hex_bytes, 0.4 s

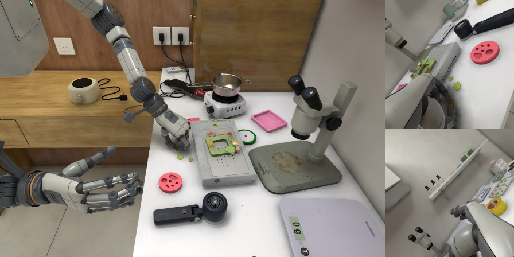R -129 340 311, 81 -7 58, 56 -18 -81, 96, tips 15 -12 123, 21 106 124, 4 106 125, -13 107 122, -28 104 102. L -38 562 581, 11 99 1, -87 9 48, 3, tips 17 -33 106, 18 -57 108, 6 -44 67, -10 -41 59, -21 -40 54. Camera 1310, 1 63 78, 100 -2 0

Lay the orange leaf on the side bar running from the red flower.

8008008008008008000008008008008008008008008008008008008008008008007F87F3736800800800FF18037FE7FE80B80E7F680180D8018008008007F97FD808
